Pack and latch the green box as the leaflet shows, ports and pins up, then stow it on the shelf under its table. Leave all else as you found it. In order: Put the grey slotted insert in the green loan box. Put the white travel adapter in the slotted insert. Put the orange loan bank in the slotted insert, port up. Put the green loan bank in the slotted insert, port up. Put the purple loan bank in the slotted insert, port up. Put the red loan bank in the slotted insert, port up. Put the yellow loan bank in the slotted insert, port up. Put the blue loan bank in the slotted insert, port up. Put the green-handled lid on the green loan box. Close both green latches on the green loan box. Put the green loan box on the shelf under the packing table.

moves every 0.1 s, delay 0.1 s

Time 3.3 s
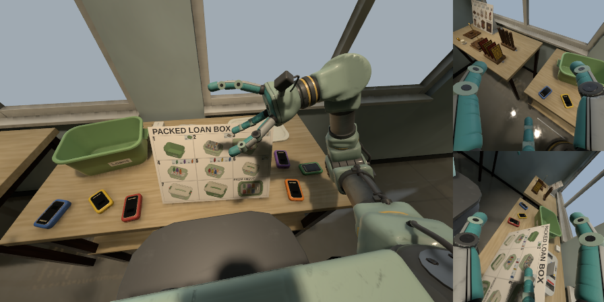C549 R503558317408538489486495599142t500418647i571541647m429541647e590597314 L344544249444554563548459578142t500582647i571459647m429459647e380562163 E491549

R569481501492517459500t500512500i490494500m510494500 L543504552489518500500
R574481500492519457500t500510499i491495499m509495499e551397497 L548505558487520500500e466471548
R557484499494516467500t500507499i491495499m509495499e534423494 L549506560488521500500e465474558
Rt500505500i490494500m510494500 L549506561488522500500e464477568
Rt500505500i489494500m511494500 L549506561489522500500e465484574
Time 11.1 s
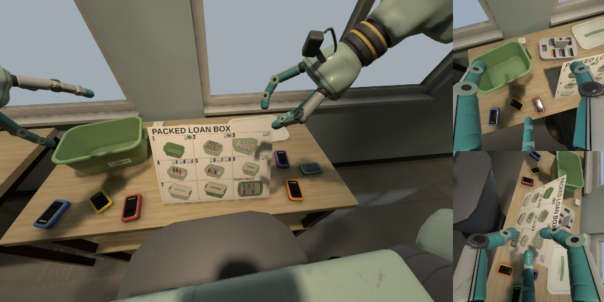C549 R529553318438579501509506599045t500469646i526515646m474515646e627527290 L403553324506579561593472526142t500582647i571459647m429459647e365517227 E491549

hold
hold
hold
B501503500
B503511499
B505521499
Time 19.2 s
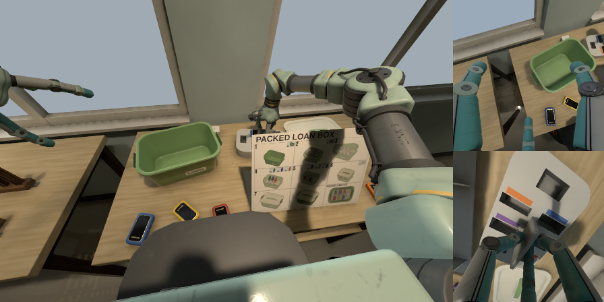C549 R546627385500600500507500600004t500485647i505505646m493505645e582547327 L404553323507579561593472526142t500582647i571459647m429459647e365517226 E491549

R502498498
hold
Rt500524485
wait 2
R500489499
R500478499500501500500
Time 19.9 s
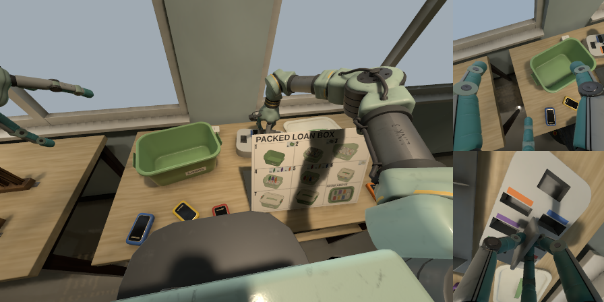C549 R547627385500600500507500600002t500487646i504505645m494505644e582546327 L404553323507579561593472526142t500582647i571459647m429459647e365517226 E491549

R496460499500504500500
R489446499500509500500
R473439501500522500500m525484478
R456439502500535500500
R443442504499546500500
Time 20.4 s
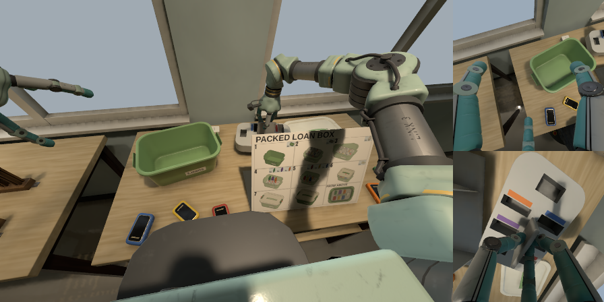C549 R544613386500600500516500599002t500487646i504505645m495505644e580538327 L404553323506579561593472526142t500582647i571459647m429459647e365517226 E491549

R435446504499552500500
R432447504500555500500
R430449502500557500500
R429451498500558500500
R427455492500560500500
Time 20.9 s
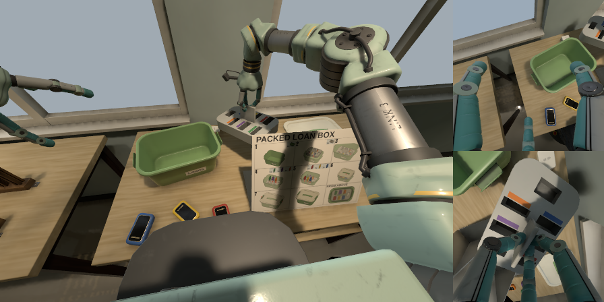C549 R520592388500600499574500567002t500487646i504505645m494505644e558529328 L404553323506579561592472526142t500582647i571459647m429459647e365517226 E491549

R425462484501562500500
R425470475501563500500
R428480466501561500500
R432488460500558500500
R436496454500556500500
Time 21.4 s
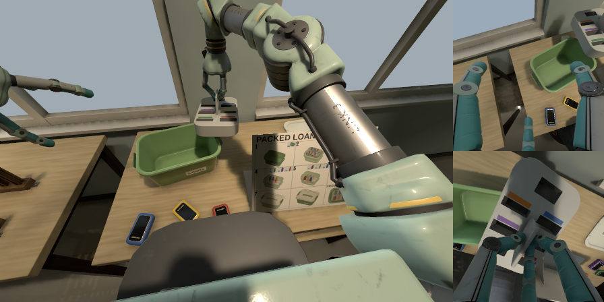C549 R491578382500600500600500492002t500487646i504505645m494505644e530527323 L404553323507579561592472526142t500582647i571459647m429459647e365517226 E491549

R437501450500555500500
R437503447500555500500
R437505446500556501500
R444511451500550501500
R455519460500540501500
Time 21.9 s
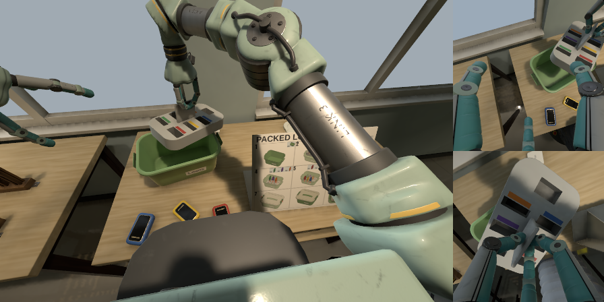C549 R465579364500600500568500427002t500487646i504505645m494505644e518524318 L404553323507579561593472526142t500582647i571459647m429459647e365516227 E491549

R471520473500527500500
R486514485
hold
R501500497500503501500
R502498497
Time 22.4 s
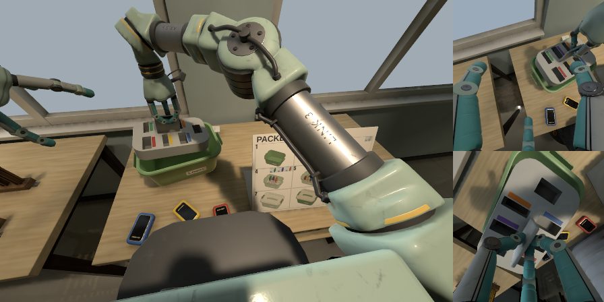C549 R453585354500600500537500407002t500487646i504505645m494505644e512526316 L404553323507579561593472526142t500582647i571459647m429459647e366516227 E491549

hold
hold
R503512500500498498500
R505526501501497496500
R505542501501497495500
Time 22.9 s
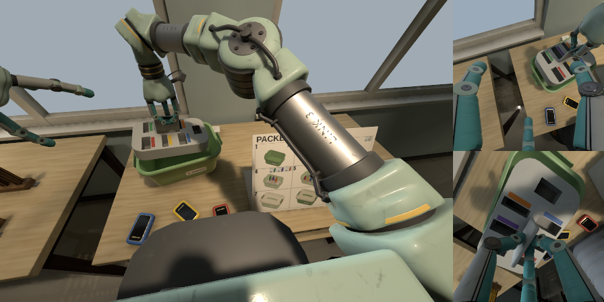C549 R452585354500600500536500407002t500487646i504505645m494505644e513527316 L404553323507579561593472526142t500582647i571459647m429459647e366516227 E491549

R504550501e493528504
R503554500501498498500
R502556498
R502556498
R502554498
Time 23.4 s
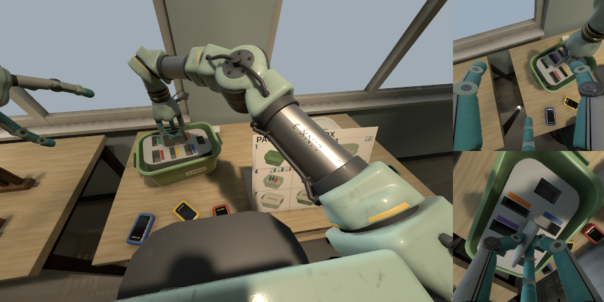C549 R453605355505600501539499408002t500487646i504505645m494505644e511537318 L404553323507579561592472526142t500582647i571459647m429459647e366516227 E491549

R502547498
R502538498
R502527498
R502518498
R502510498
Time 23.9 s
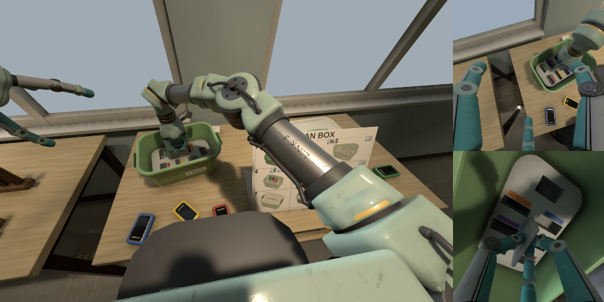C549 R453623355505600501539499408002t500487646i504505645m494505644e511548319 L404553323507579561593472526142t500582647i571459647m429459647e366516227 E491549

hold
hold
hold
R502503498499500500500t500518490i480486484m520487485
R502500498t500506497i493495495m507495496
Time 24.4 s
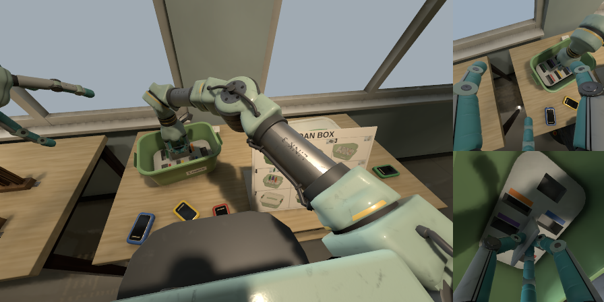C549 R453624356505600502539500408002t500487646i504505645m494505644e510549320 L404553324507579561593472526142t500582647i571459647m429459647e365516227 E491549

R502493498t500499500i501500500m499500500
R502484498t500498500i501501500m498501500
R502468498t500497500i502501500m498501500
R502451498t500497499i503501499m497501499
R502437498t500488500i516507500m487506501
